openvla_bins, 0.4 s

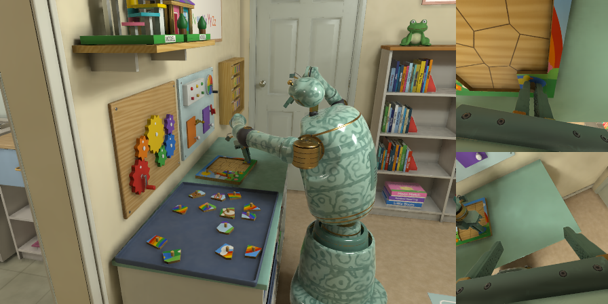R 350 -280 1881, -50 70 51, 43 -31 85, 110. L 109 37 1782, 27 95 15, 59 -29 76, 9. Base. Camera 686, -1 -94 -34

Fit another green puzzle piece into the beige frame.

128 128 128 128 128 128 255 129 129 129 128 128 128 60 128 128 128
